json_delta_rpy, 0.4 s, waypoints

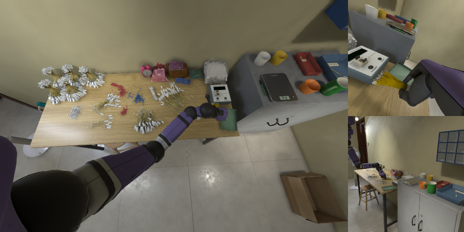R 512 330 106, 8 28 -96, 99 -12 5, 0, tips 15 33 122, 16 63 122, 7 33 70, -8 29 64, -17 31 56. Base. Camera 204 56 813, 3 36 -93, 100 -8 0

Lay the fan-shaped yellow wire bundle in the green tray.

{"arm": {"position": {"x": 88.4, "y": -26.9, "z": -34.9}, "rotation": {"roll": -0.1, "pitch": -0.2, "yaw": -6.6}, "thumb": {"thumb_x": 2.5, "thumb_y": 20.5, "thumb_z": -8.5}, "index": {"index_x": 2.9, "index_y": -20.3, "index_z": -6.0}, "middle": {"middle_x": -0.1, "middle_y": -0.4, "middle_z": 0.2}, "ring": {"ring_x": -0.4, "ring_y": -0.5, "ring_z": -1.1}, "little": {"little_x": 0.5, "little_y": 0.0, "little_z": 0.8}}, "base": {"forward": 0.2, "left": 0.0, "turn_left": 0.0}}
